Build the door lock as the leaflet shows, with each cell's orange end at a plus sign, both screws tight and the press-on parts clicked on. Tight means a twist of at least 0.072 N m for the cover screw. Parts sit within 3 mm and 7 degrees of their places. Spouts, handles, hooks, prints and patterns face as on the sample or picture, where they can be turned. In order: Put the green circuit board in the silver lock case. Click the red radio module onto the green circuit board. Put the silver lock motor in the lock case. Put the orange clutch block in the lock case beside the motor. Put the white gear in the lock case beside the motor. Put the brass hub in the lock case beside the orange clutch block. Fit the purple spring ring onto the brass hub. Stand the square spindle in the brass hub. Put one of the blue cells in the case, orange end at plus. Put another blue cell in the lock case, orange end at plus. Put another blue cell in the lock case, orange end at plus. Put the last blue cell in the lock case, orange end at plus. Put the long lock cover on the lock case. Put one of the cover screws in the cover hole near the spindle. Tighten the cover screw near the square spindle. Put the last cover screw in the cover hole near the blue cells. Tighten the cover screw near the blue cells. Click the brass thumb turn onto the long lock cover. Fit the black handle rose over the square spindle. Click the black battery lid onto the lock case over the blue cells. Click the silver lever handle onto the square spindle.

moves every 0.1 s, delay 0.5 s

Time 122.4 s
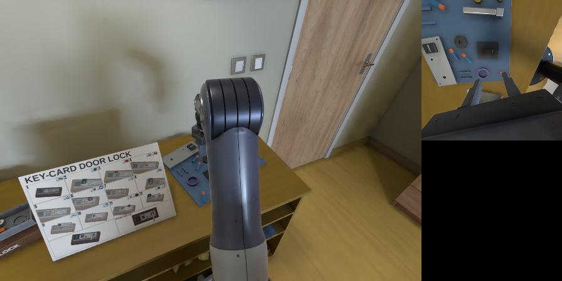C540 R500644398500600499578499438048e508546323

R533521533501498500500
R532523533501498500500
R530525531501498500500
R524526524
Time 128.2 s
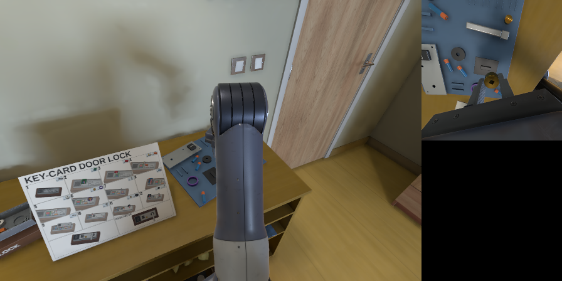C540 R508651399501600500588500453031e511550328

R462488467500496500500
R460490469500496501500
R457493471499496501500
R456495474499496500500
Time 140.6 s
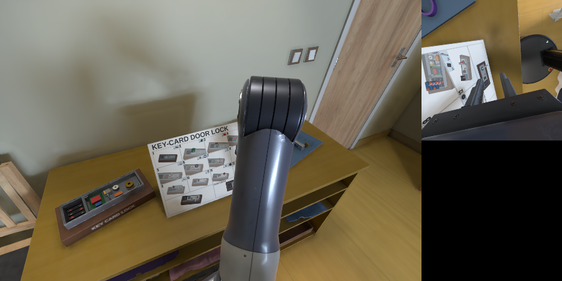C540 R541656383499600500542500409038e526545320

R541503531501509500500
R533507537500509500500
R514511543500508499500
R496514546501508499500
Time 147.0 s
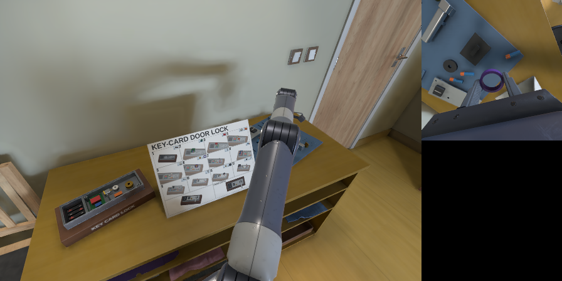C540 R577650424500600500507500400050e544579347

R453494471499496501500
R451498475500495501500
R449500477500495500500
R449499477499495500500
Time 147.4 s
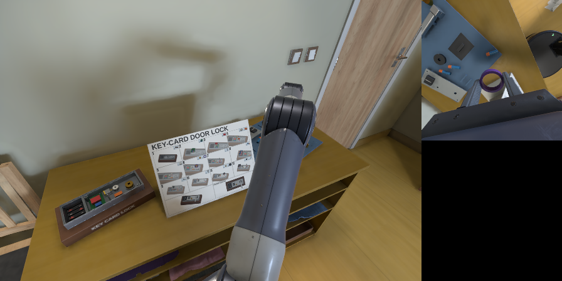C540 R570639409501600500512500401050e539561335

R450499478499496501500
R450499478500496501500
R450500477500495500500
R450500477500495500500
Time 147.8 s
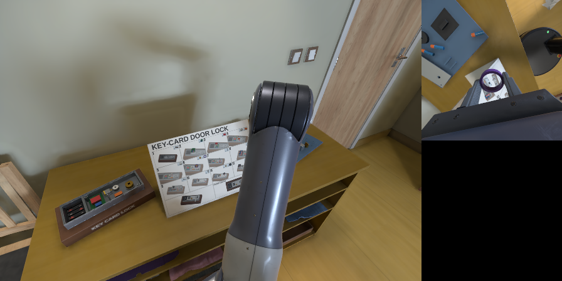C540 R549637397500600501519500402050e529547323

R450500478500495501500
R451499478500495501500
R451499478500495501500
R450499478500495501500
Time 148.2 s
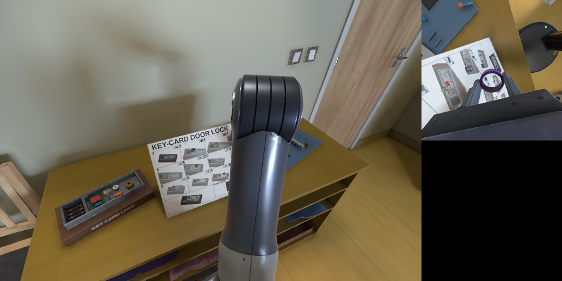C540 R524637387501600500527500404050e517539312

R450500478499495500500
R450499477499495500500
R451499478500495501500
R451500478500495501500
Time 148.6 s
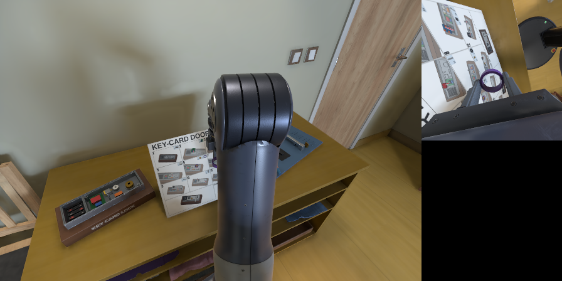C540 R505637379500600501533500406050e511537306

R450500478500495501500
R451499479500495500500
R450499479500496500500
R450500479499496501500
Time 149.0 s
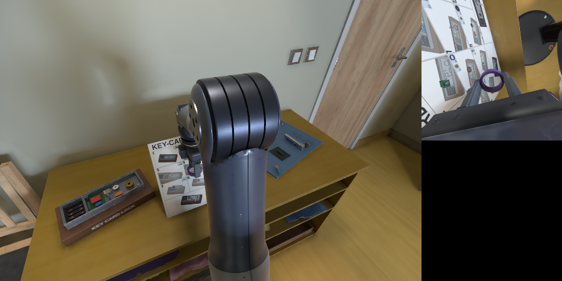C540 R480637368500600500541500409050e504535300

R450502482499495501500
R449504488500495501500
R451510500500496501500
R453515513500497501500
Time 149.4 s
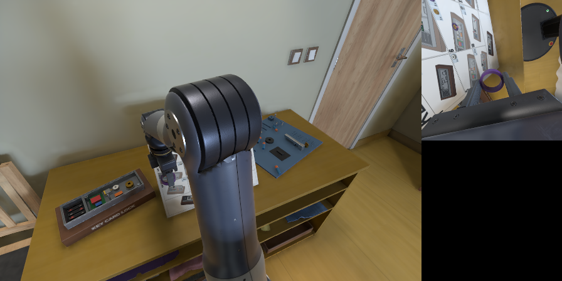C540 R457637359501600501548500412050e497536298

R461519527500497500500
R470522536500496500500
R477525542500496501500
R481527542500497501500
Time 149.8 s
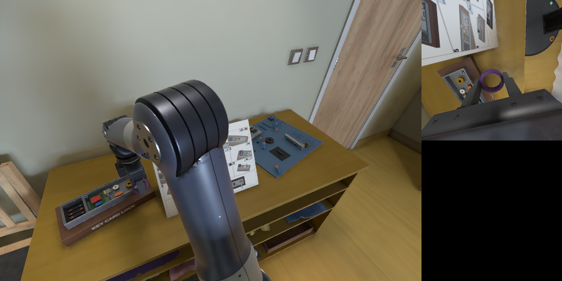C540 R435639355500600500554500416050e486540301

R485529537501498501500
R489529528501498501500
R495523516
R500517506
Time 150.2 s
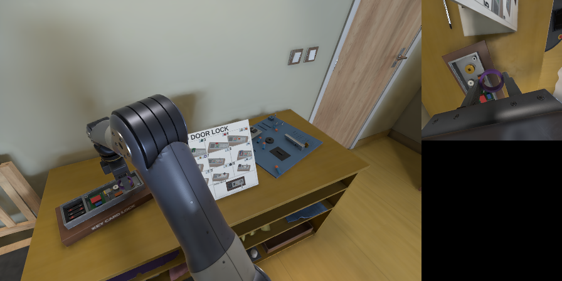C540 R420649369500600499558499419050e473552314

R501509501
hold
hold
hold
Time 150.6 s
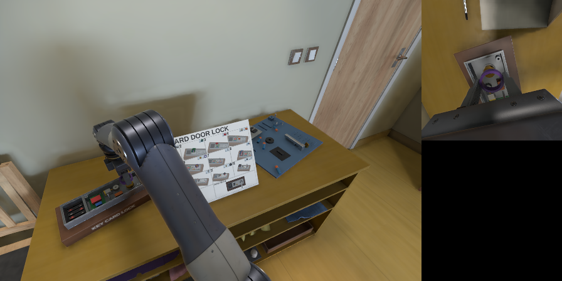C540 R415661381500600500560500420050e466565324

hold
hold
hold
R503500500
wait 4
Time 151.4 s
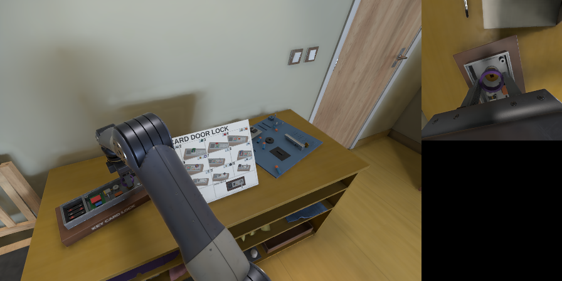C540 R415664381500600500560500420050e465566325

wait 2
R501503500
R501507500
R501509500
R502508499
R502508499
R501508500
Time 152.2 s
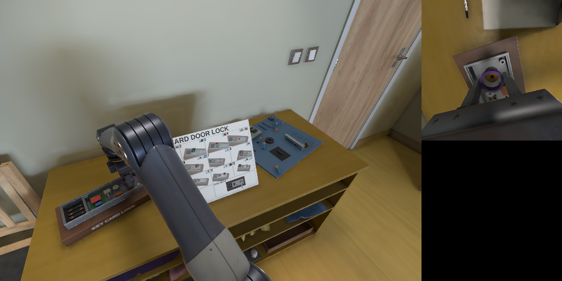C540 R415664381500600500560500420050e465566326

R500508500
R501507499
R501504499
hold
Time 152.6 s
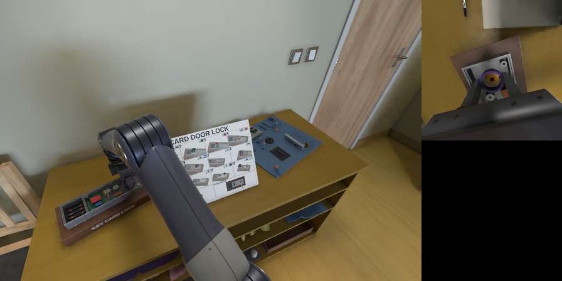C540 R415668381500600500560500420050e465567326

hold
R501500500500500500510
R501500500500500500508
hold
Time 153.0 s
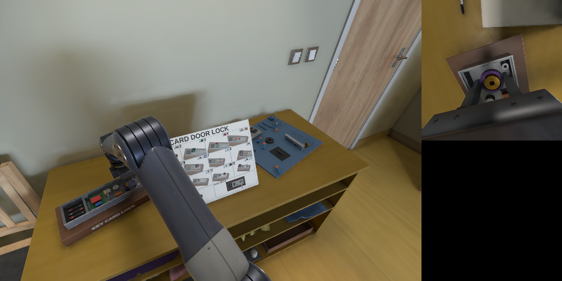C540 R415672381500600500560500420050e464569327

hold
hold
hold
R501494499
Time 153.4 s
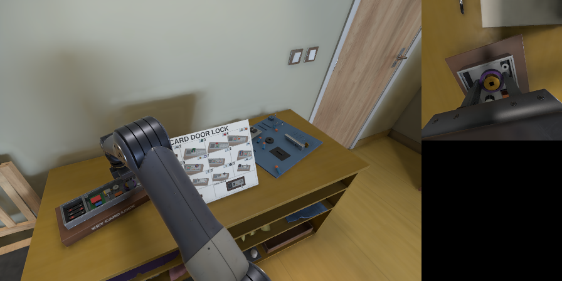C540 R415672382500600500560500420051e464569327

R501488499
R501479499
R502472498501499500500
R508466492502498499500
R515461485502497499500
R521461479503497498500
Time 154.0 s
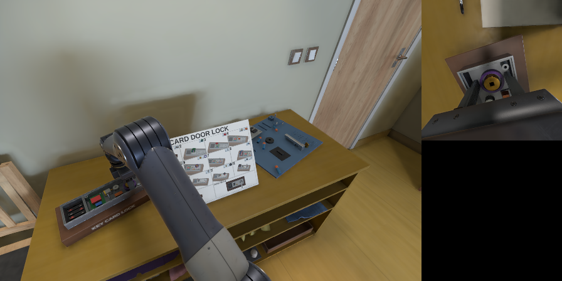C540 R415671381500600500560500420057e464569327

R524463476504496498500
R526465473504496498500
R527467473504496497500
R527468472503496497500
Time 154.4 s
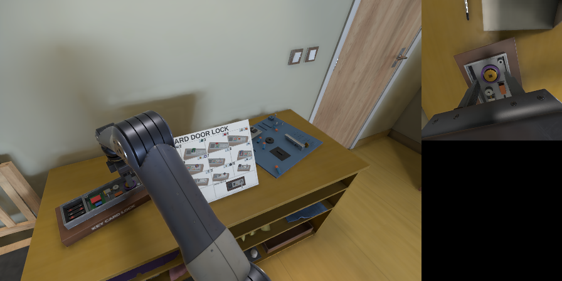C540 R418658379501600502562501422057e469559320

R527469473503496497500
R524472476503497498500
R520477480501498499500
R512487489500499499500
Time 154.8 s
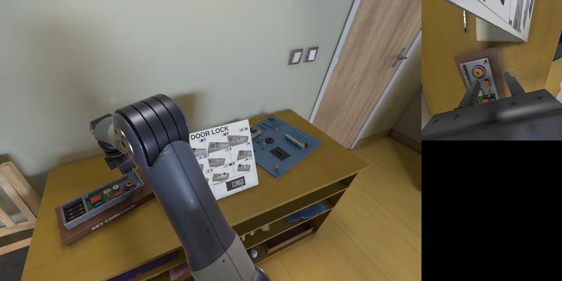C540 R428642368503600508566504425057e480544307

R504496497
hold
hold
hold
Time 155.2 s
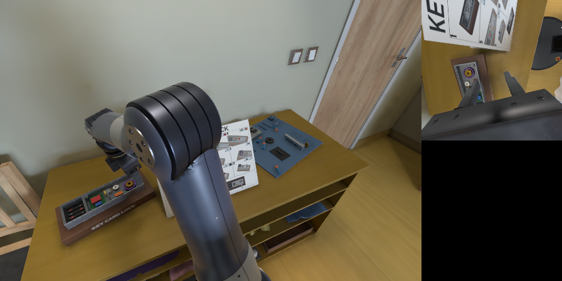C540 R438629357506599513570505429057e491536294

hold
B500498500
B499493500
B497486500
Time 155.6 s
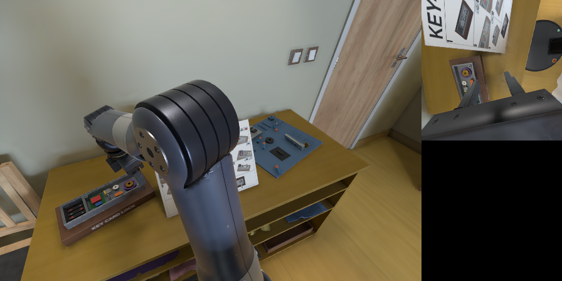C540 R440627355506599513571505430057e492536293

B496479500
B495471500
B494464500
B493458500
B492453499
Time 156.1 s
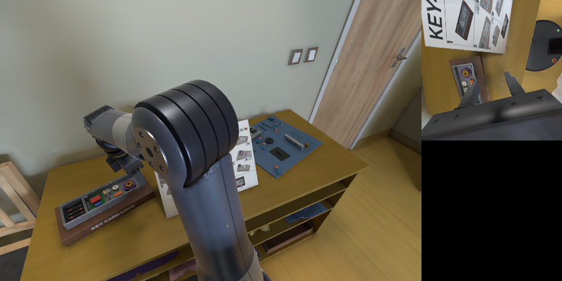C540 R440627355506599513571505430057e492536294

B491448499
B491443500
B490439500
B489436500
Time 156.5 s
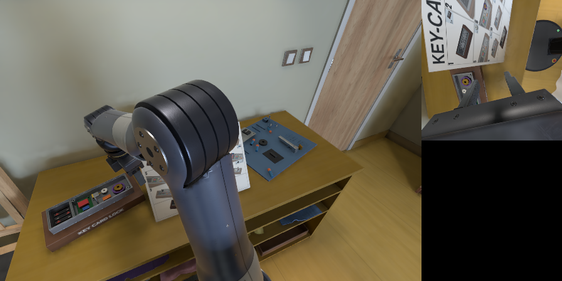C540 R440627356506599513571505430057e494536295

B489433500
B489432499
B488430499
B488429500
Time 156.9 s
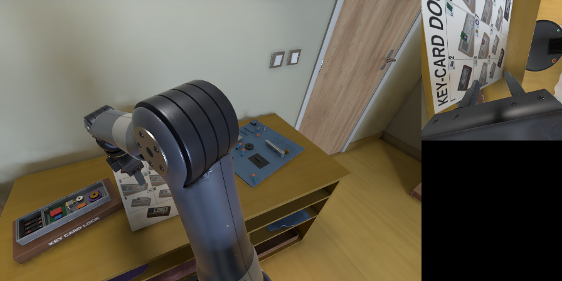C540 R440627356506599513571505430057e492536294

B488431500
B489432500
B489435499
B489436499
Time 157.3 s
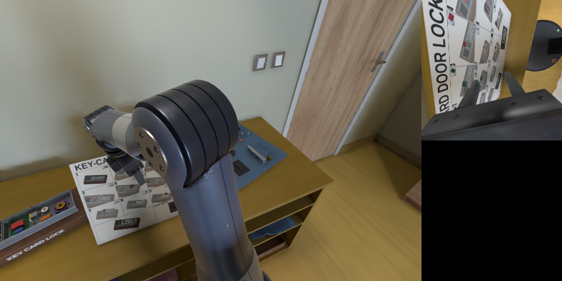C540 R440627355506599513571505430057e496536295

B490441500
B491444500
B492450500
B492455500
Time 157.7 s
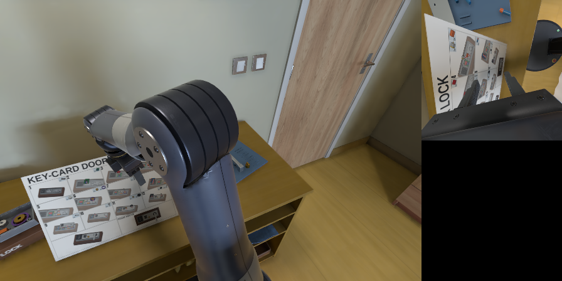C540 R439627355506599513571505430057e491536293

B493461500
B494468499
B496474500
B497481500
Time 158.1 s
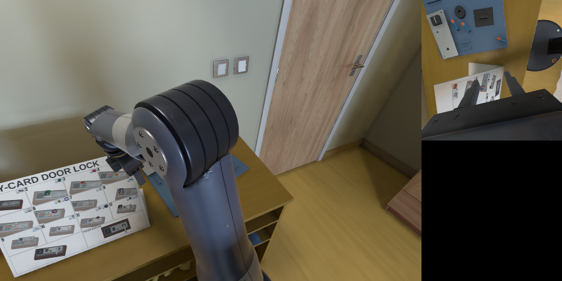C540 R439627355506599513571505430057e491536293

B498489500
hold
hold
hold
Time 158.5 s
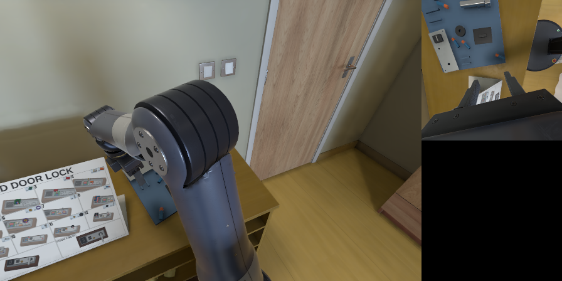C540 R439627355506599513571505430057e492536294

hold
R501500501500500500467
R503502508
R505504516501499500500
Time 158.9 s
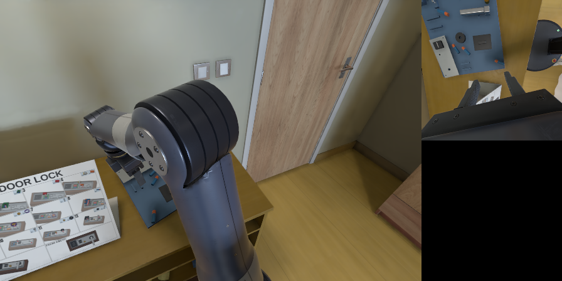C540 R439627355506599513571505430057e491536293

R508507528502498499500
R511510537502497498500
R513512544503497498500
R513513547504496498500
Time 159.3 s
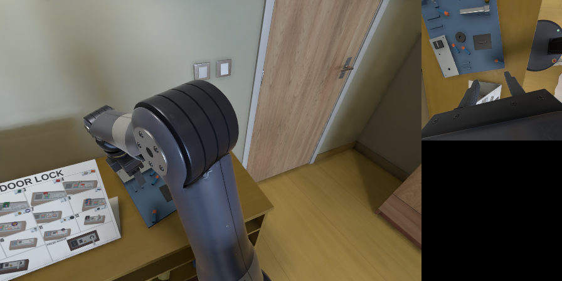C540 R439627356506599513571505430056e492536294

R513513549504496498500
R514513548504496497500
R514513548505495497500
R513513548505495497500
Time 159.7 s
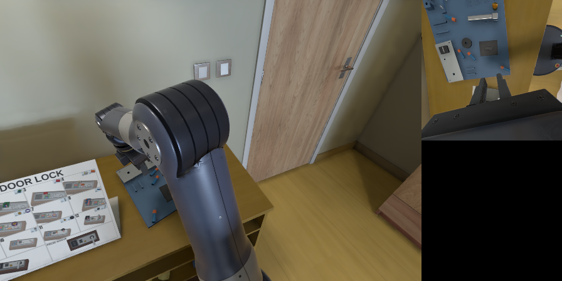C540 R444631369508598515573505432024e488539303

R513513548505495496500
R513513548505495496500
R513513548505495497500
R514513548505495497500
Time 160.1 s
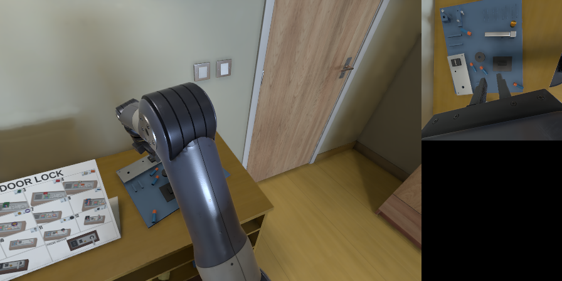C540 R450637391511597521578505437024e486546315

R514513548505495496500
R513512548504496496500
R513513549504496496500
R512514548504496497500
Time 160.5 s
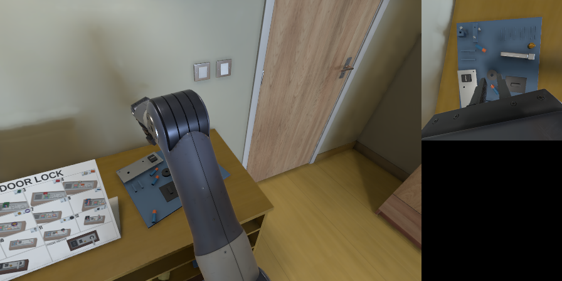C540 R455643409514595528582505443024e484553325

R513515547504496497500
R512517545504496497500
R510520537503497498500
R507522527502498498500
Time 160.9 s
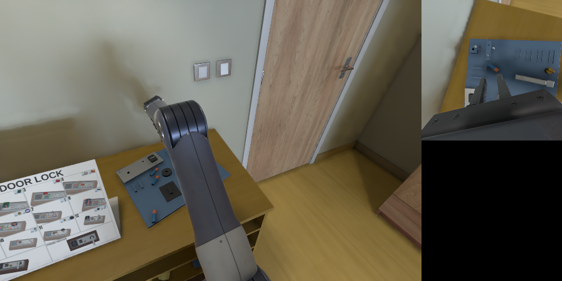C540 R461649431517592534586503449024e483566338

R504519514502499499500
R501515504
R500507500
hold
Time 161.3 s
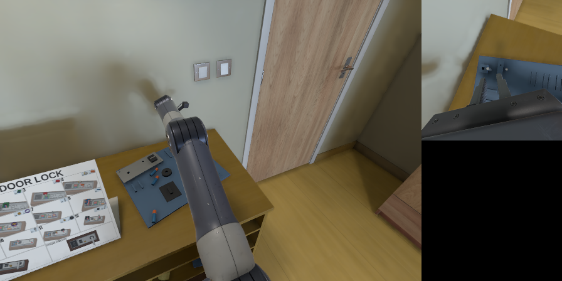C540 R467657453520589540589501455024e484591353

hold
hold
hold
hold
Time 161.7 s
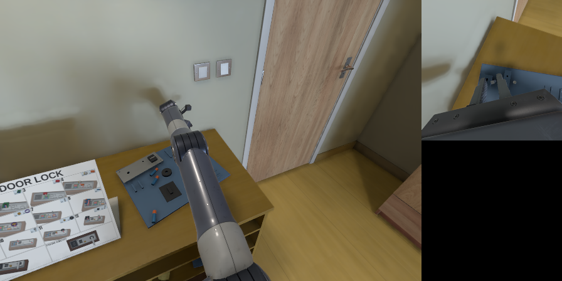C540 R469664459521588542590500456024e484599355

hold
R500499498
hold
hold
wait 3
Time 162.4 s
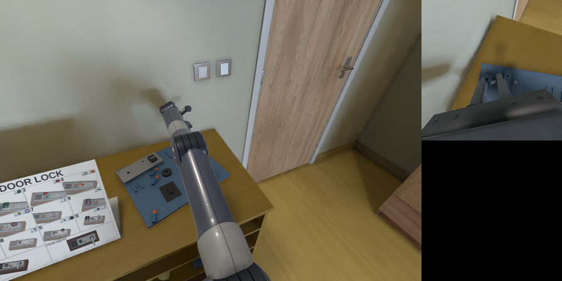C540 R469665459520588542590500456024e484599355

hold
R500502500500499500500
R500505501
R500507501500499500500
R500507500
R501506500
R501506500
R501506500
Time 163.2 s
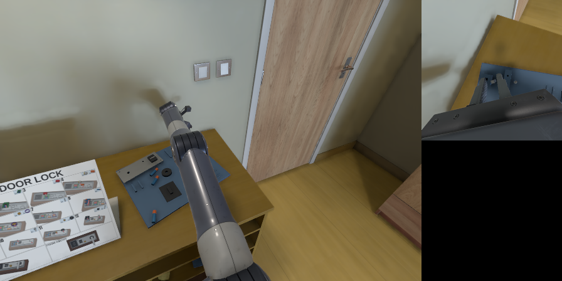C540 R468666459520588542590500456024e484600355

R500506499
hold
hold
hold
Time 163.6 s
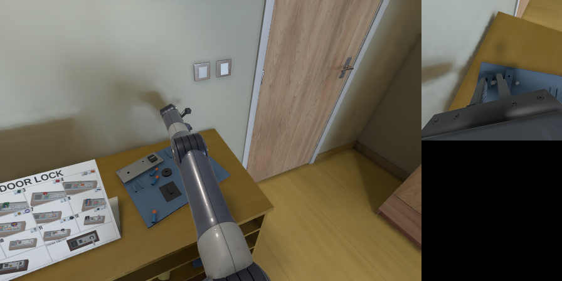C540 R468669459520588542590500457024e484602356

R501499499500500500476
hold
hold
hold
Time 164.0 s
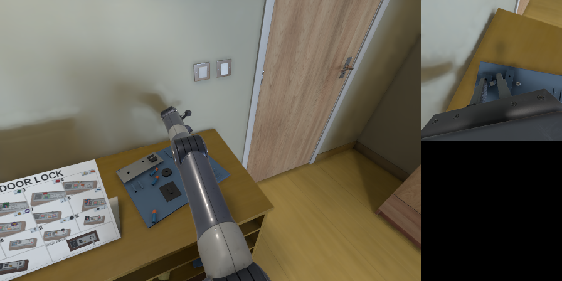C540 R468672459520588542590500457024e484603356

hold
hold
hold
hold
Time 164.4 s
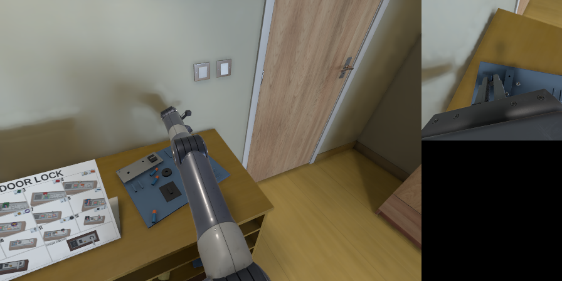C540 R468672459520588542590500457008e484603356

R500494499
R500487499
R500477498
R500470495
R497467481500502500500
R493469466500503500500
R491473456500504500500
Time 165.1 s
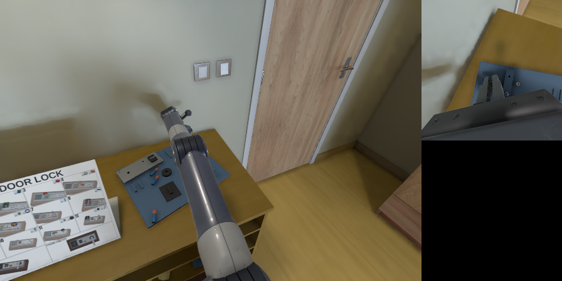C540 R468670459520588542590500457007e484601356

R492480453499504500500
R491483451499504500500
R491485450499505500500
R490486451499505500500
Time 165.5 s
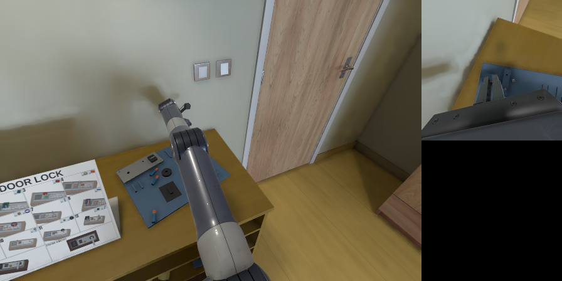C540 R467658454521588542590500455007e483585349

R490485450499505500500
R491486451499506500500
R491486450499506500500
R490486450499505500500
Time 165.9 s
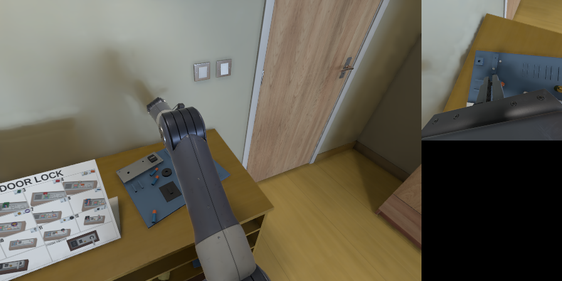C540 R463649434523588541587501450007e482565336

R490485450499505500500
R491485451499506500500
R491485452499505500500
R490485451500505500500
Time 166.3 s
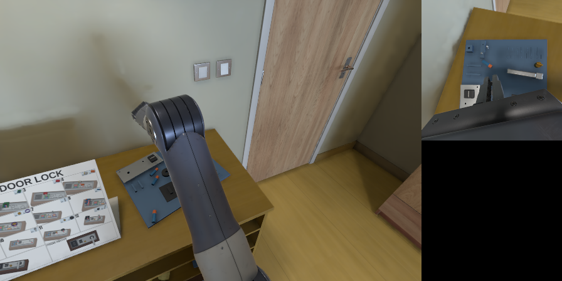C540 R458643413526589538582500443007e482553323

R491486451500505500500
R491486451499504500500
R491486454499504500500
R491487458500503500500
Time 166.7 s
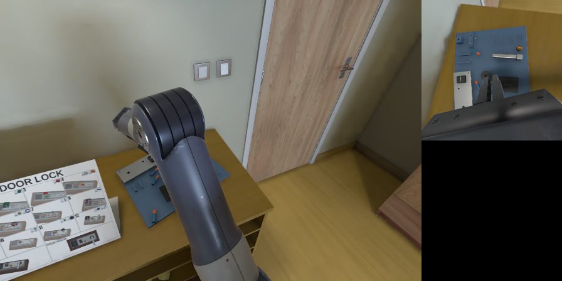C540 R453637391529589536578500437007e483544309

R493490466500502500500
R497494480
R500498494499501500500
hold
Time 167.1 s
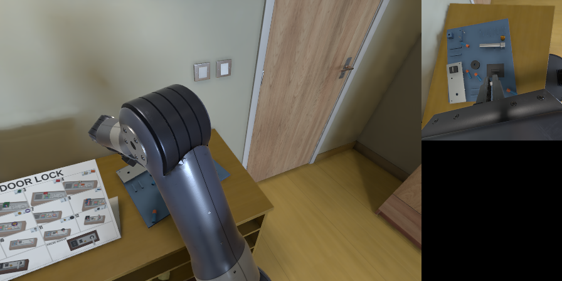C540 R448631370531589534574500432007e485539297

hold
hold
hold
hold
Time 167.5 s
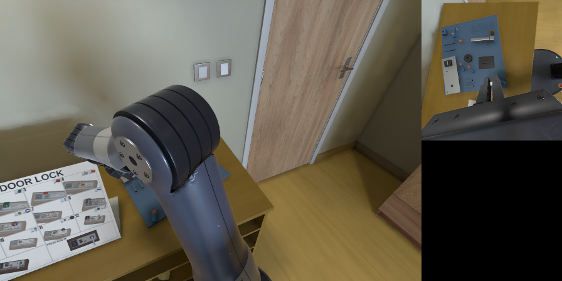C540 R445627358532589533572500430007e487537293

hold
R501500501
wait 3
B500502500
B501507500
